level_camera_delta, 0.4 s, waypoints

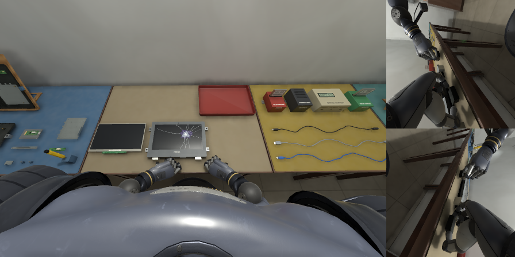R 115 639 154, 14 71 69, -98 0 20, 19, tips 16 23 107, 16 72 109, 6 44 71, -10 40 63, -21 39 57. L -117 637 148, -1 71 71, -100 0 -1, 32, tips 16 -15 108, 16 -80 110, 6 -44 74, -10 -40 66, -21 -39 59. Base. Head 5 62. Camera 649, 0 88 47, 100 0 0

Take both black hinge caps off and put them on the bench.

R496466516486517516523t498483514i499515511m500500503r500500503l500500502 L483466516485479484512t499509513i499493511m500500500r500500500l499500499 B500500500
